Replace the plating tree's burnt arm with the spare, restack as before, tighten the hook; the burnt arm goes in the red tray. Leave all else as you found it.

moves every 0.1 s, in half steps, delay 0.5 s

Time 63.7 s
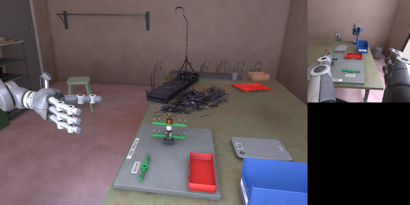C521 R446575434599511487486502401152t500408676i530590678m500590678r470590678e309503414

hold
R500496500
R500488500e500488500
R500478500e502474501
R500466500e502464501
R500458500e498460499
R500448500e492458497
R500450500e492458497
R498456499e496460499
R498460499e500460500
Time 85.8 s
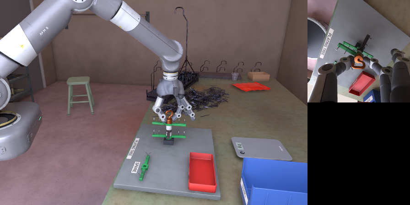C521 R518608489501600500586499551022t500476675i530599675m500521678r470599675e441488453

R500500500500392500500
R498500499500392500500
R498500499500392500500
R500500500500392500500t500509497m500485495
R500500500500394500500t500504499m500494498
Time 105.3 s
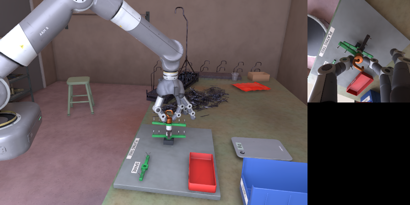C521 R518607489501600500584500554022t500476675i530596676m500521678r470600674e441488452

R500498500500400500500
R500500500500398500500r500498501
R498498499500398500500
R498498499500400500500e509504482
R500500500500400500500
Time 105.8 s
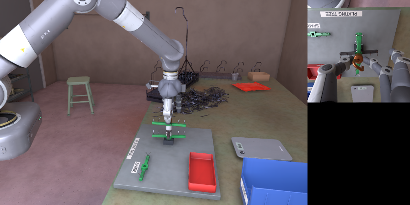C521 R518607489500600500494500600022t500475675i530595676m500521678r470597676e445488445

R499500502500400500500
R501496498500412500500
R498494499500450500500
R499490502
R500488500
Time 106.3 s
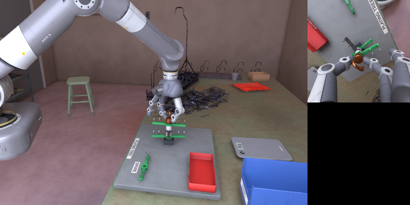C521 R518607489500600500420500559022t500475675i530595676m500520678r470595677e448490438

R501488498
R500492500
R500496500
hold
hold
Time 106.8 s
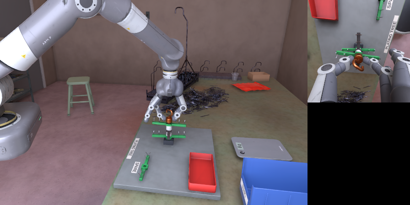C521 R518606489500600500401500512022t500475675i530595676m500520678r470595677e449490435

R500482500
R500466500
R497456498
R494458495500504500500
R484474488500514500500
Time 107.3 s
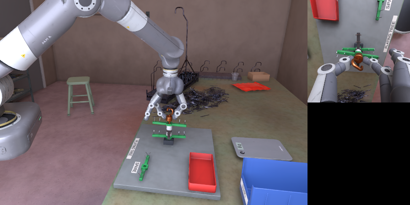C521 R518604489500600500401500513021t500475675i530595676m500520677r470595677e449489435

R469498478499522502500
R458524467499532502500
R450544460500538500500
R445560457502540501500
R447570458502540501500
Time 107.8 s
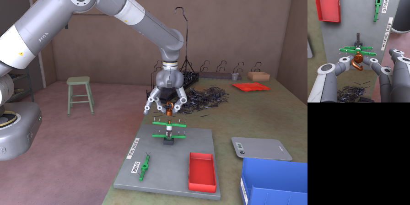C521 R517595489501600500401501515021t500475675i530595676m500520677r470595677e444484434

R451580462500536500500
R461580469500530500500
R474574482499518502500
R487562490499508502500
R497544498
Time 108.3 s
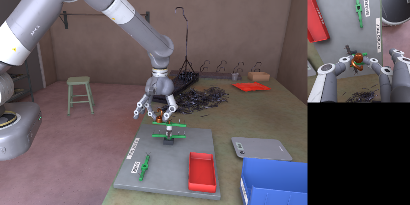C521 R503608478500600500414500550021t500475675i530595676m500520677r470595677e439479431

R498528499
R500514500
R500506500
R500502500
hold
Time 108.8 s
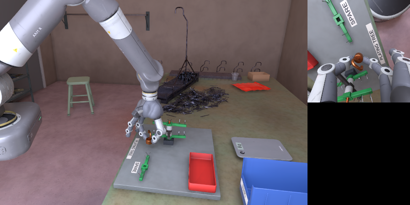C521 R497626473499600500422500563021t500475675i530595676m500520677r470595677e444484433

hold
hold
R499506502495500496500
R499514502489500494500t500509498m500487496
R498516503488500496500t500503499m500496499
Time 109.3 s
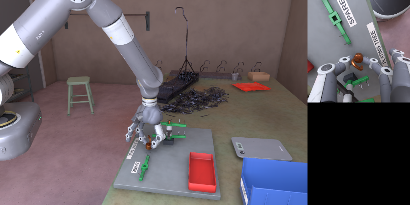C521 R497629473500600500422500563021t500475675i530595676m500520677r470595677e446485434

R499512504490502497500t500499500m500501500
R499506502t500498500m500502500
R500502500498500499500t500497500m500502500
Rt500496500m500503500
Rt500490500i500514492m500511499r500514492
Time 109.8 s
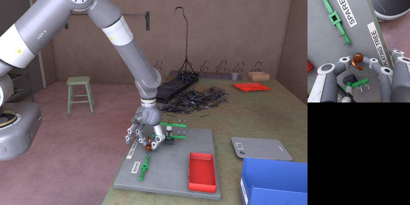C521 R497632473502600494422505563022t500475675i530595676m500520678r470595677e445486439

Rt500493500i500517491r500515492
Ri500520488m500507500r500528481
Rt500498500i500516489m500504501r500518487
R500492500t500501500i500513489m500501501r500513489
R500478500t500504499i500506495m500495499r500503498
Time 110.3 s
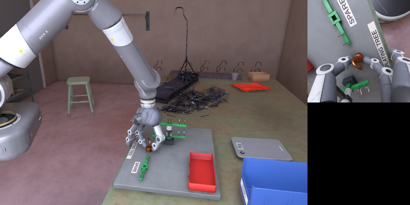C521 R497632473503600492423507563037t500468675i530602673m500529678r470601673e445487440

R500458500t500509498i500497502m500486496r500494505
R500438500t500513497i500492506m500481495
R500426500t500499501i500503497m500502502r500502498
R500420500t500497502
R503420502500506500500r500506495
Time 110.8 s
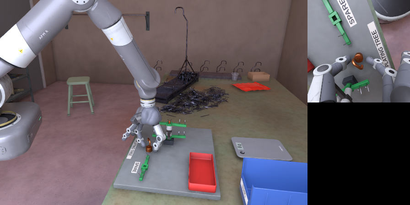C521 R497630473503600492423508563042t500466675i530622659m500531678r470624658e444486440

R511428509500518500500
R528438519503540500500
R547448534507568498500
R561458543510588497500
R565474546508596499500
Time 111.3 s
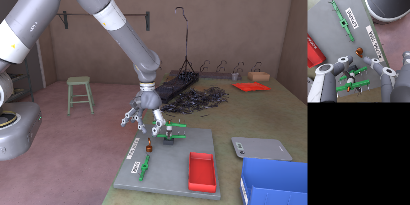C521 R497611474504600492424508564034t500470676i530624658m500527678r470624658e434476436

R559492544507590501500
R550508537506574499500
R536518526506552499500
R520522513504528498500
R509520505501512498500
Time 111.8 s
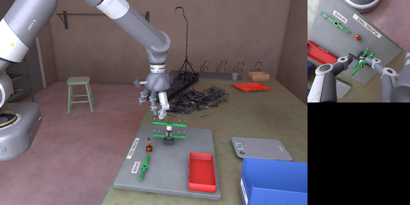C521 R511597484501600497488503599035t500470676i530624657m500528678r470625657e436479440

R502512501
R500506500
hold
hold
hold
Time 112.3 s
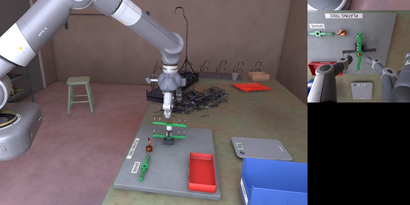C521 R518601489500600500523500597035t500470676i530624657m500528678r470625657e442486446

R503510500
R504522501500498500500
R504534501
R502536501t500504500m500496500
R500530500t500505500m500495500
R498522499t500505500m500495500e504508508
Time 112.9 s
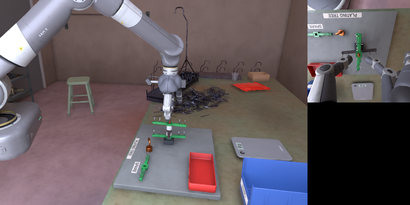C521 R518602489500600500523500597035t500470676i530624657m500528678r470625657e442487447

R500510500t500505500m500495500e499502507
Rt500505500m500495500
Rt500505500m500495500
Rt500501500m500499500
Rt500503499i500499501m500495498r500498501
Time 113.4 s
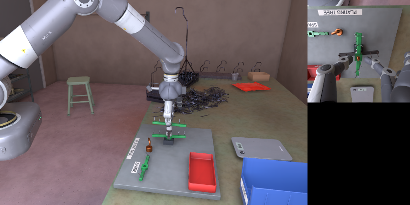C521 R519611490500600500522500597028t500473676i530624657m500525678r470625657e445490448

Rt500505498i500496504m500490496r500494505
Rt500508497i500493506m500487495r500493506
R500498500i500492506m500488496r500492506
R500484500t500508497i500492506r500492506
R500470500i500492506r500492506
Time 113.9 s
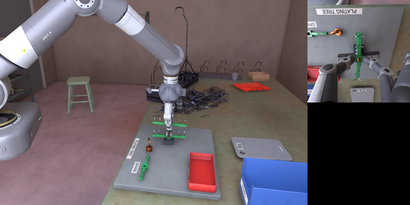C521 R519612490500600500522500597021t500477676i530624657m500521679r470624658e445490449

R503464502500498500500i500492505r500492505
R509468505500494500500i500492505m500488496r500492505
R524472514500484500500i500492505r500492505
R540472527500476500500i500492505r500492505
R559474541500464500500i500492505r500492504
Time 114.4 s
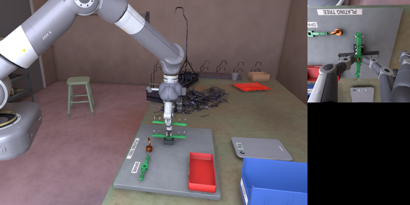C521 R519608490500600500522500597019t500477676i530614665m500520678r470613666e444489448

R571476549500456500500i500492504
R571486546500458500500i500494503r500496502
R563494542500462500500r500497501
R556506536500466500500
R545522530501472498500
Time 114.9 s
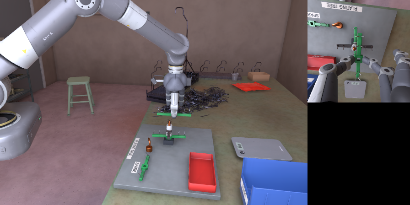C521 R529600497500600500499500600019t500478676i530600674m500520678r470599675e448494450

R531544519501482498500
R515560510501490498500
R506572505
R502578501
R501578498
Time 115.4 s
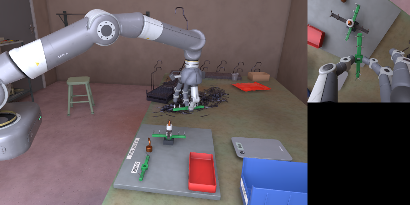C521 R543601506499600500469500595019t500478676i530596676m500520678r470595676e459517457

R501572498
R500554500
R500534500
R500518500
R501510498
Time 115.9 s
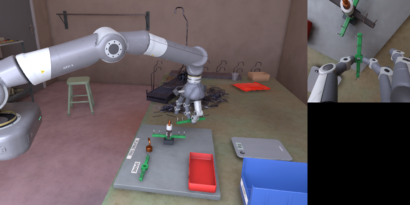C521 R545620508499600500465500594019t500478676i530596676m500520678r470595676e463529459

R500504500
R500500500
hold
hold
R501504498
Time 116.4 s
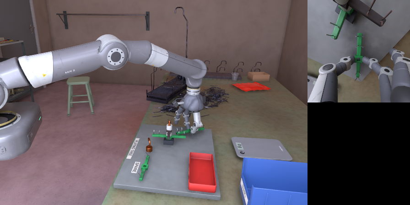C521 R546630508500600500465500594019t500478676i530596676m500520678r470595676e464533459

R501510498t500506498i500499500m500491497
R500512500498500499500t500502499m500497499
R498510499t500499500i500501500m500501500
R498506499t500498500i500501500m500502500
Rt500497500m500503500
Rt500495500m500504500
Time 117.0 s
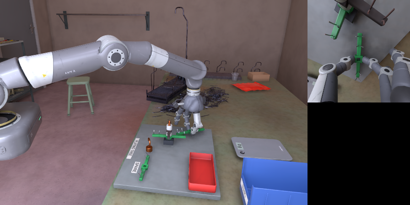C521 R546631507500600500465500594019t500477676i530595676m500520678r470595676e464534459

Rt500494500i500514492m500506500r500514493
Ri500520488r500517491
Ri500520487r500517490
R500496500t500498500i500515489m500502500r500516489
R500484500i500510492r500513490
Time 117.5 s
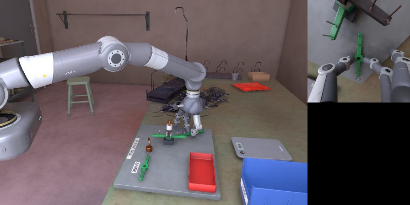C521 R546633507500600500465501594026t500474676i530596676m500524678r470595676e464534460

R498466499500498500500i500507494r500509493
R491448493500490500500r500505496
R478436485500476500500
R463428476500460500500i500501499
R451424469499448502500
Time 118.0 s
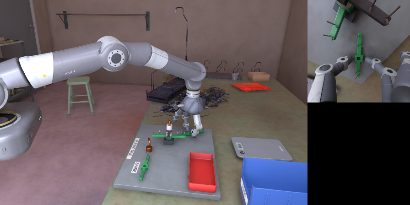C521 R546631507500600500465501594036t500469676i530620660m500529678r470620661e464533460

R443426463499438502500
R437434460500432503500
R437444458500430503500
R438454459499434502500
R448472466499444502500
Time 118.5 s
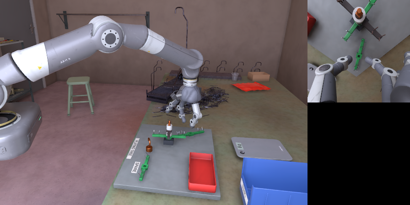C521 R538614502501600500440501580037t500469676i530624657m500529678r470623658e459512453

R460490473499456502500
R475506483498472503500
R488512493499486502500
R495514496
R498508499
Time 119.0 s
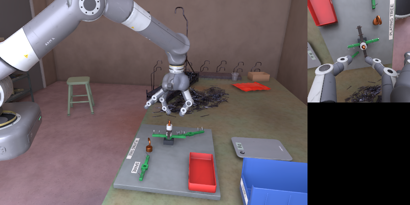C521 R522600492502600500405501530037t500469676i530624657m500529678r470623658e449490439

hold
hold
hold
R500502500
R500514500
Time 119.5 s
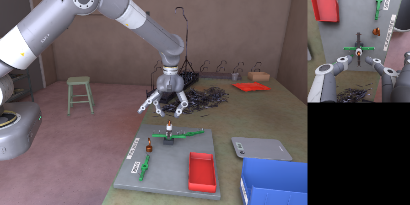C521 R518602489501600500401501516037t500469676i530624657m500529678r470623658e448488436

R500530500500498503500
R500546500
R500552500500500500500t500504500m500495500
R498542499t500505500
R498526499t500505500m500494500
R501512498t500505500m500494500
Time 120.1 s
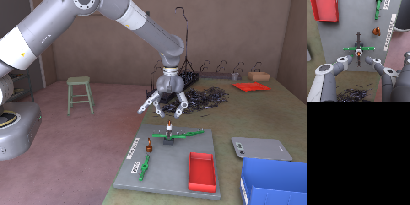C521 R518604490500600500401501516037t500469676i530624657m500529678r470623658e449490437

R500504500t500505500m500494500
Rt500505500m500494500
Rt500501500m500498499
Rt500503498i500498502m500493497r500499500
Rt500506497i500495504m500489495r500496504
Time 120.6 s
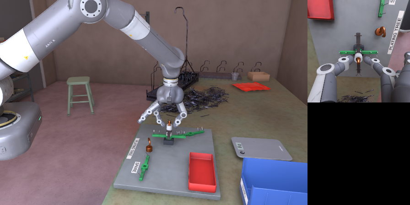C521 R518615489500600500401500516027t500473676i530624657m500524678r470623658e452494438

Rt500507497i500493506m500488495r500492506
R500498500t500507498i500492506m500489496r500492506
R500484500t500507498i500492506r500492506
R500468500i500492506r500492505
R500454500i500492505r500492505
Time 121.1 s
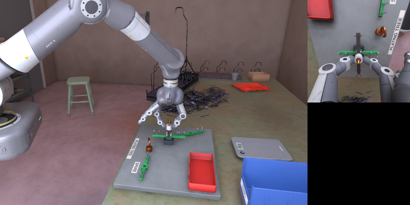C521 R518615490500600500401500516021t500476676i530623658m500520678r470621660e452494438

R500450500i500492505r500493504
R502456507i500492505r500492504
R502468517i500492505
R505482542i500492504r500494503
R509494566i500491504r500494503
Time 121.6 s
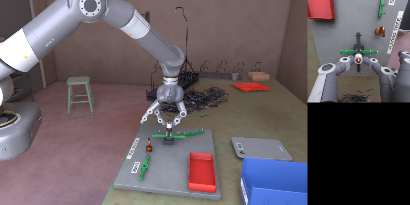C521 R518609490500600500401500516020t500476675i530611667m500520678r470607670e450491437

R513510584
R515526591
R511540586
R510552571
R505560545
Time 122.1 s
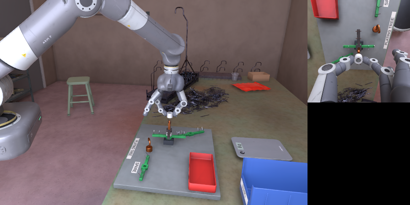C521 R519601496500600500401500516020t500476675i530599674m500520678r470599674e450492441

R504566521
R503566505
R500562500
R498548499
R498530499
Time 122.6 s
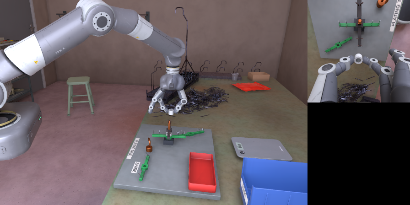C521 R522611518499600499401499516020t500476675i530595676m500520678r470595676e455508456

R500516500
R500508500
hold
hold
hold
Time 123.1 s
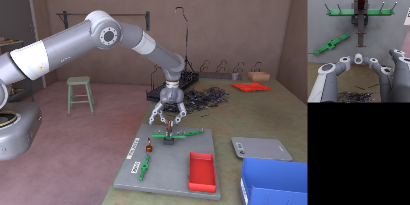C521 R523627519500600499401500516020t500476675i530595676m500520678r470595676e458516458

R500508500
R500516500t500506499m500492498
R500520500503500500500t500502499m500497499
R500516500t500499500m500501500
Rt500497500m500502500
R500502500t500496500m500503500
